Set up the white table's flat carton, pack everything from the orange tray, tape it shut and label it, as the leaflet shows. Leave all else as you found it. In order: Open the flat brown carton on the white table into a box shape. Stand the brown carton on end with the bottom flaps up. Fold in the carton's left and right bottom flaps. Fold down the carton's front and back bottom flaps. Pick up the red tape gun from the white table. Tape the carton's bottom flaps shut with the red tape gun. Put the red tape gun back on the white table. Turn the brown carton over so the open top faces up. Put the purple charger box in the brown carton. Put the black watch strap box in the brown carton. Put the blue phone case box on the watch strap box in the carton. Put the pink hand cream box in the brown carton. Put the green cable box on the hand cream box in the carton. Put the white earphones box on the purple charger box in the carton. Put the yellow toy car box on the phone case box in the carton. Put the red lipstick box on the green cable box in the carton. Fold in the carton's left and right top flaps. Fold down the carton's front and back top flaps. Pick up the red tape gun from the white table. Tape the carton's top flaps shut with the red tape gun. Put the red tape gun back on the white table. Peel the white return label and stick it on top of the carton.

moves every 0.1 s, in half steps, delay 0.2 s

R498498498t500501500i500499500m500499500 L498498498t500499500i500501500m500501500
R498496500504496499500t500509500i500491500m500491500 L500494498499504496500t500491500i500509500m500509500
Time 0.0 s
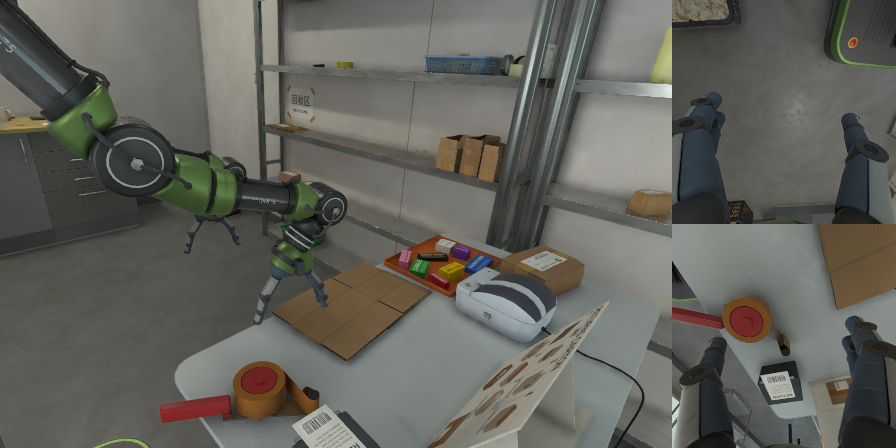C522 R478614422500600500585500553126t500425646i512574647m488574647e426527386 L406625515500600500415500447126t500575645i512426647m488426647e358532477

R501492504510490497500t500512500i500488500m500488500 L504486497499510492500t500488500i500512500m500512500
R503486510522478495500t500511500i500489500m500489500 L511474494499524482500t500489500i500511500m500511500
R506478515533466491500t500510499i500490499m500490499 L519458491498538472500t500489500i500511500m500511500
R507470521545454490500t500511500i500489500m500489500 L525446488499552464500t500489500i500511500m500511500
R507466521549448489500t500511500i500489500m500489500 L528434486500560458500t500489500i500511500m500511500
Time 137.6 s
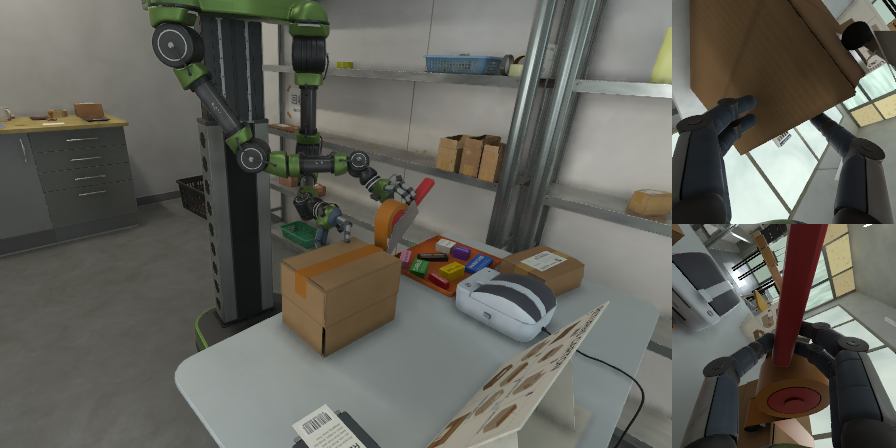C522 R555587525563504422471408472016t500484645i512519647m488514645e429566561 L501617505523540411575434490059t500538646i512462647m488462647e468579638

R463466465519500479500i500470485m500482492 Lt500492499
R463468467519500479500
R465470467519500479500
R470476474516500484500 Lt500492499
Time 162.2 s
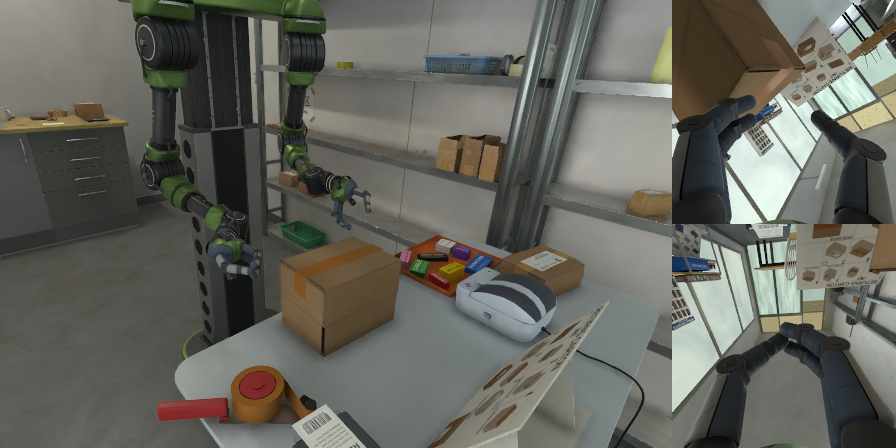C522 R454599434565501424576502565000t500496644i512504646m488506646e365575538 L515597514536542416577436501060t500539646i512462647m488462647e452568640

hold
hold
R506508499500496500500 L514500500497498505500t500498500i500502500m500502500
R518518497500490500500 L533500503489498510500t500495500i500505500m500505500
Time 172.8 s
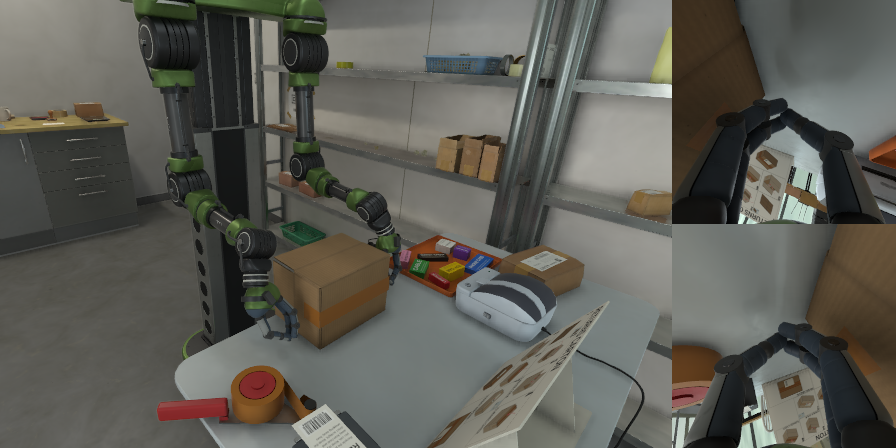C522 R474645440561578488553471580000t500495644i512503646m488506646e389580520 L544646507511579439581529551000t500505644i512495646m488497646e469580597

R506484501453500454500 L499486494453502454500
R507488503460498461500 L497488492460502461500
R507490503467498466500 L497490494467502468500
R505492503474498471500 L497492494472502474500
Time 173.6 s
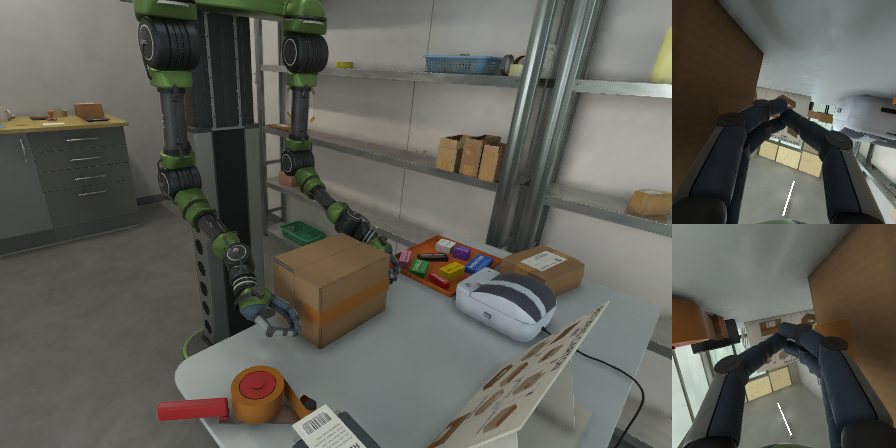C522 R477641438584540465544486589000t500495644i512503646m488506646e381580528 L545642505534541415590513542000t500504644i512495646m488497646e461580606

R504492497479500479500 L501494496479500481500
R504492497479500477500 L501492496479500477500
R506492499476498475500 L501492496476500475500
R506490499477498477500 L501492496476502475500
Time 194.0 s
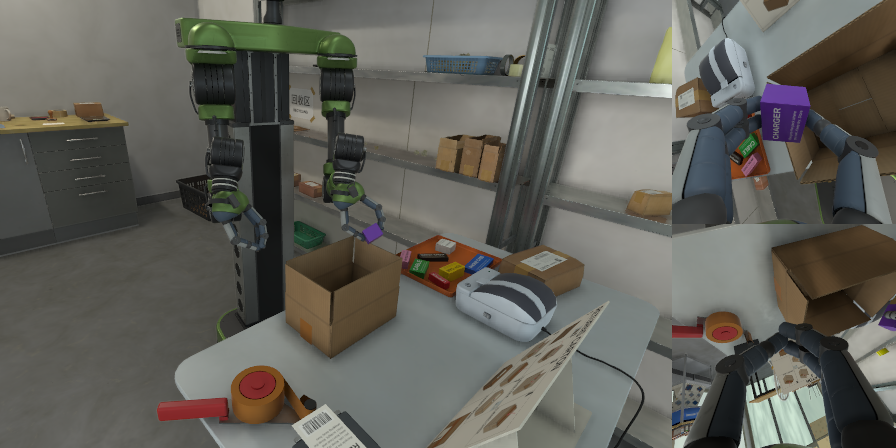C522 R453597461557581484565467568000t500495644i512503646m488506646e409604542 L519598489552582474416543467040t500528645i512471647m488472647e499595577

L405506457521454564500
L412508460525456563500
L418510465527458561500
L427510468528460559500
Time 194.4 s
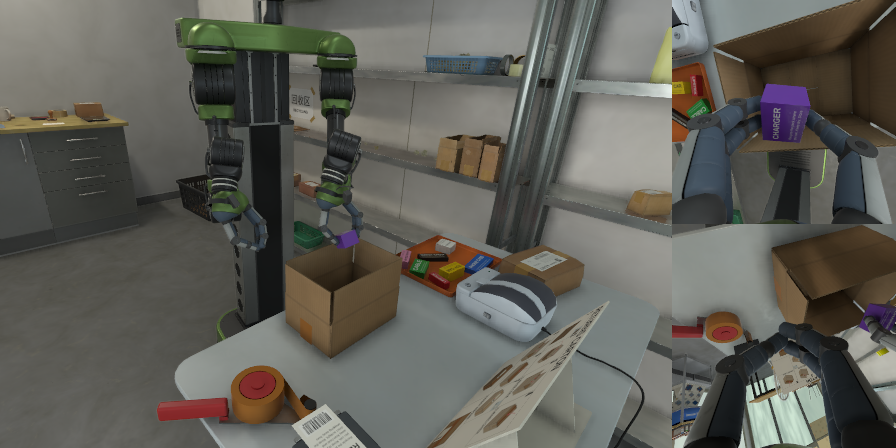C522 R453597461557581484565467568000t500495644i512503646m488506646e409604542 L503599481525597492417517447040t500528645i512471647m488472647e499589566

Ri500499499 L442508476525468549500
L457506484519478536500
L477502491509488521500
L488500498503494510500
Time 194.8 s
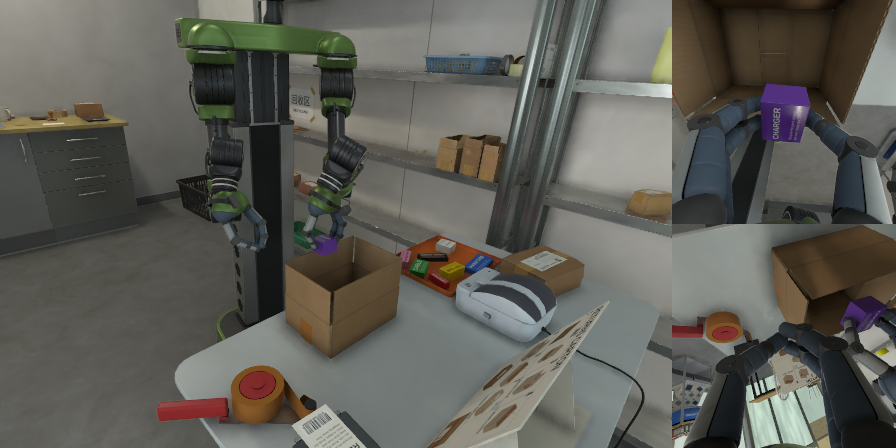C522 R453597461557581484565467568000t500496644i512503646m488506646e409604542 L490601477495599510426503432040t500528645i512471647m488472647e500584560

hold
hold
hold
hold
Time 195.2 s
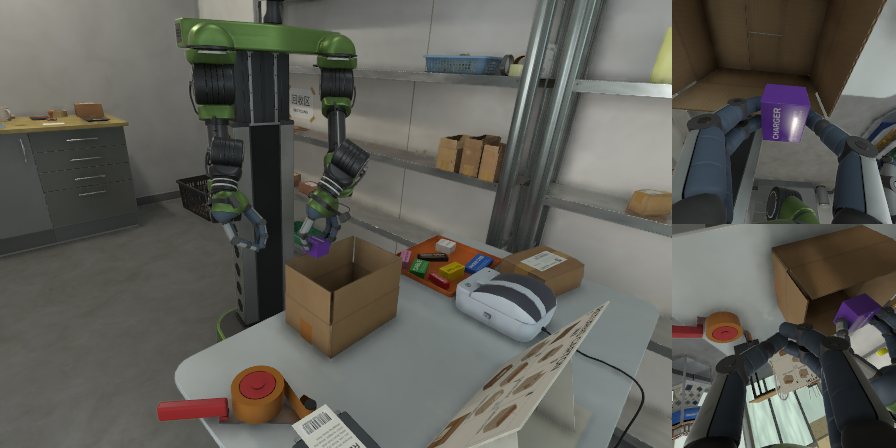C522 R453597461557581484565467568000t500496644i512504646m488506646e409604542 L488601476488599512429500430040t500528645i512471647m488472647e500583559

Lm500508498
hold
L503498504
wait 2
L503512504
L503530504
L501562504
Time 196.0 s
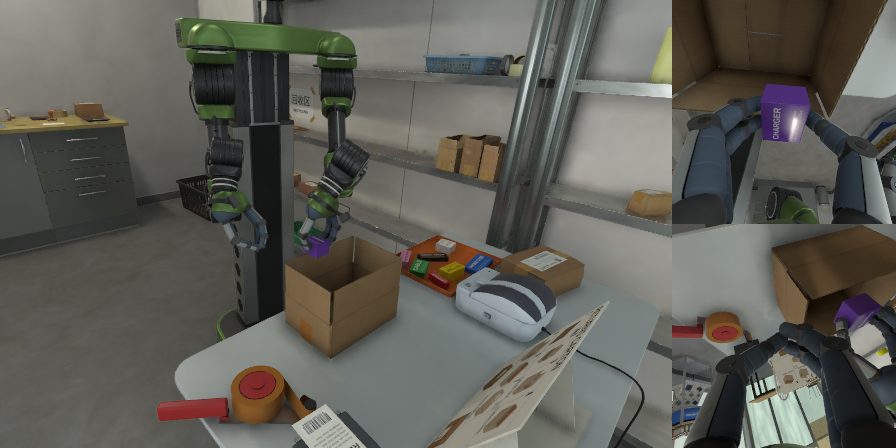C522 R453597461557581484565467568000t500496644i512504646m488506646e409604542 L488602476488599512429500430040t500528645i512471647m488472647e500584559

L500590502
L501616504
L501628504
L503634504
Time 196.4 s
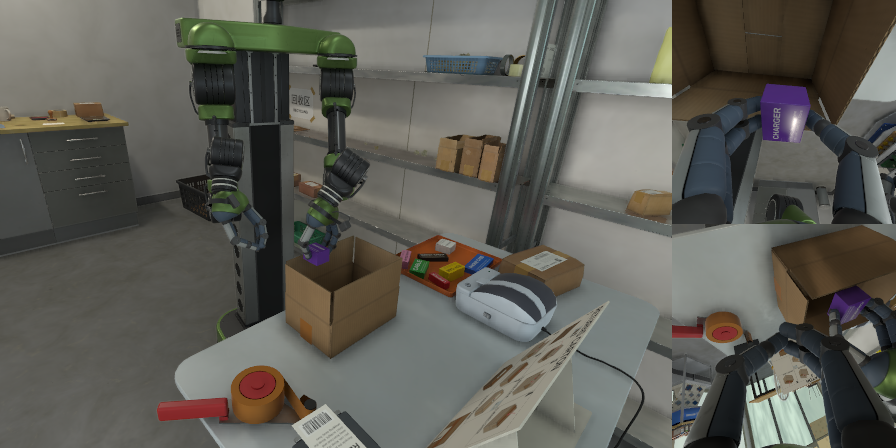C522 R453597461557581484565467568000t500496644i512504646m488506646e409604542 L488611476488599513429500430040t500528645i512471647m488472647e500586563

L503636504
L503634504
L501628504
L500604502
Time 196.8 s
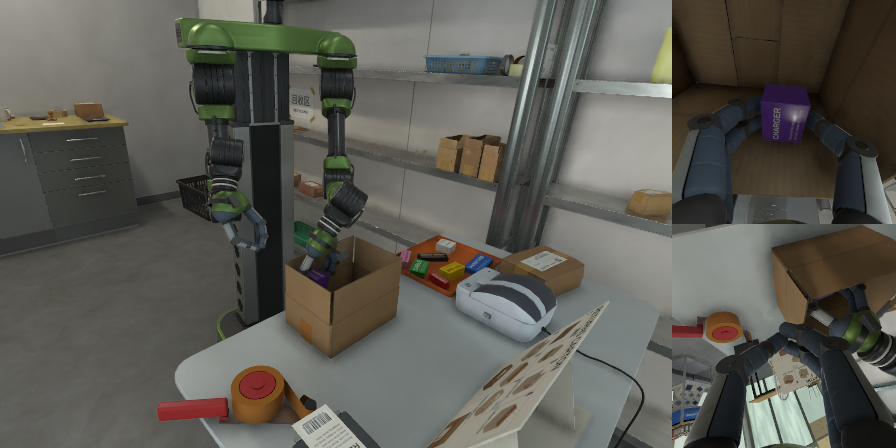C522 R453597461557581484565467568000t500496644i512504646m488506646e409604542 L489633476488598513429501430040t500528645i512471647m488472647e500589567

L501576504
L500548502
L500528502
L500514502
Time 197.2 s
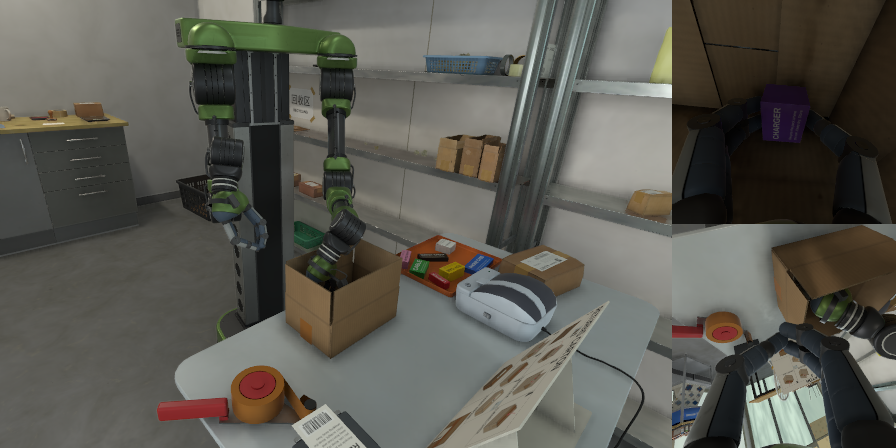C522 R453597461557581484565467568000t500496644i512504646m488506646e409604542 L489649476488598513429501430040t500528645i512471647m488472647e500590568

L500506502t500495499i500505499m500506498
Lt500498500i500502500m500502500
Lt500501500i500499500m500499500
Lt500502500i500498500m500498500
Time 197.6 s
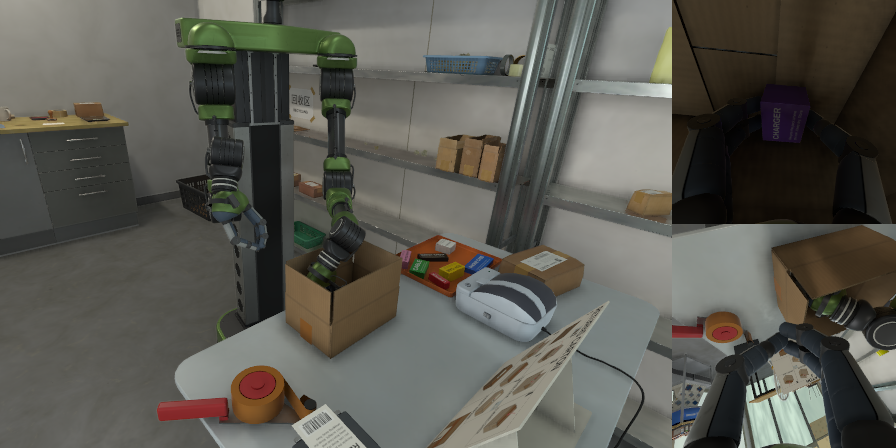C522 R453597461557581484565467568000t500496644i512504646m488506646e409604542 L489652476488599512429500430040t500529645i512471647m488472647e500590568

Lt500503500i500496500m500497500
Lt500504500i500496500m500496500
Lt500504500i500496500m500495500
hold
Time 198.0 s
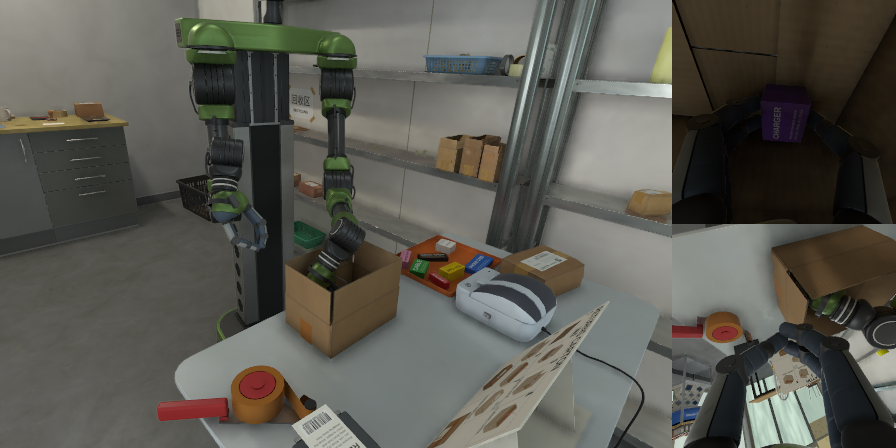C522 R453597461557581484565467568000t500496644i512504646m488506646e409604542 L489652476488599512429500430045t500531645i512469647m488470647e500590568

Lt500502500
hold
Ri500498500
Lt500501500
Ri500498499
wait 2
L500482502
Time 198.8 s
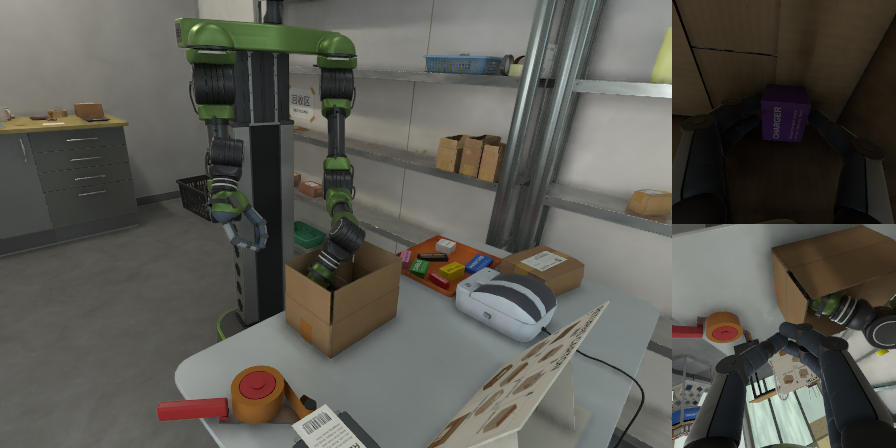C522 R453597461557581484565467568000t500496644i512503646m488506646e409604542 L489652476488599512429500430053t500536645i512466647m488465647e500590568

L500462502
L500424502
L498390502
L498362502
L498348502
